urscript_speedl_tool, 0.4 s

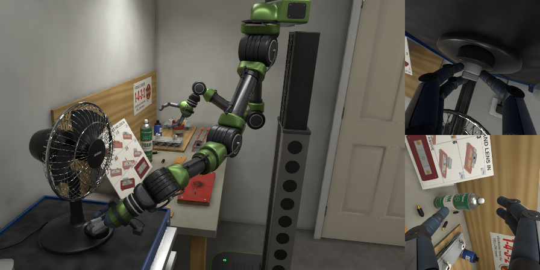R -175 434 1670, -89 45 -6, -45 -88 16, 88, tips 0 -53 145, 12 52 147, -12 52 147. L -282 524 806, -73 54 41, -35 22 -91, 23, tips 0 21 146, 12 -24 148, -12 -15 145. Base. Camera 700, 1 30 95, 100 -4 0

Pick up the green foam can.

speedl(in_tool([-0.049, -0.067, 0.074, -0.16, 0.71, 1.25]), a=5) # right
rq_move(73) # right
set_thumb([0.000, -0.019, 0.000]) # right
set_index([0.000, 0.015, 0.000]) # right
set_middle([0.000, 0.015, 0.000]) # right
speedl(in_tool([0.003, -0.001, -0.034, 0.00, 0.00, 0.00]), a=5) # left
rq_move(168) # left
set_thumb([0.000, 0.023, 0.002]) # left
set_index([0.000, -0.016, -0.003]) # left
set_middle([0.000, -0.032, 0.004]) # left
set_base([0.000, 0.000, 0.000])
